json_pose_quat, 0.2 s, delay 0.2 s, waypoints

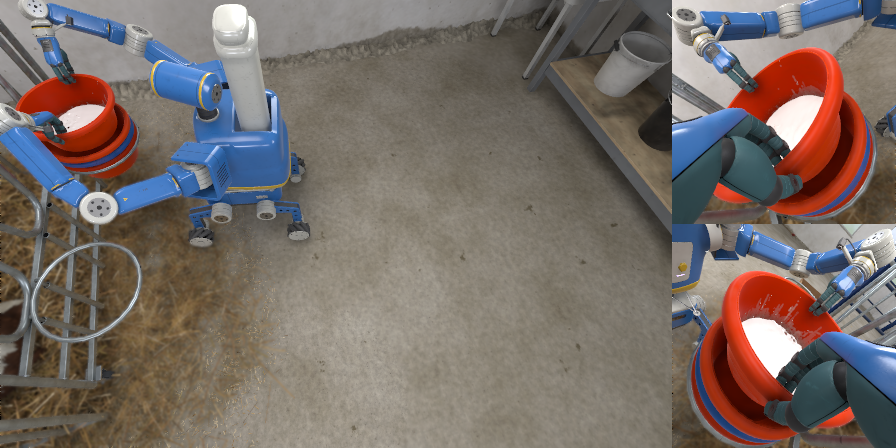R 561 -185 710, -2 0 -100, -12 99 0, 16, tips 15 31 124, 20 61 125, 5 64 124. L 523 114 708, -1 -1 -100, -13 99 -1, 16, tips 15 -34 124, 21 -65 125, 4 -64 125. Base. Camera -282 979 1640, -9 -45 -89, -99 10 5
{"right": {"position": [0.561, -0.185, 0.710], "rotation": [0.008, 0.058, -0.998, 0.000], "gripper": 0.016, "thumb": [0.015, 0.031, 0.124], "index": [0.020, 0.061, 0.125], "middle": [0.005, 0.064, 0.124]}, "left": {"position": [0.523, 0.114, 0.708], "rotation": [0.007, 0.063, -0.998, 0.007], "gripper": 0.016, "thumb": [0.015, -0.034, 0.124], "index": [0.021, -0.065, 0.125], "middle": [0.004, -0.064, 0.125]}, "base": [0.000, 0.000, 0.000]}

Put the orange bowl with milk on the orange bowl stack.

{"right": {"position": [0.564, -0.187, 0.644], "rotation": [0.007, 0.053, -0.999, 0.001], "gripper": 0.001, "thumb": [0.016, 0.056, 0.114], "index": [0.020, 0.043, 0.117], "middle": [0.005, 0.054, 0.121]}, "left": {"position": [0.525, 0.113, 0.643], "rotation": [0.008, 0.059, -0.998, 0.006], "gripper": 0.002, "thumb": [0.017, -0.060, 0.112], "index": [0.021, -0.048, 0.119], "middle": [0.005, -0.054, 0.121]}}
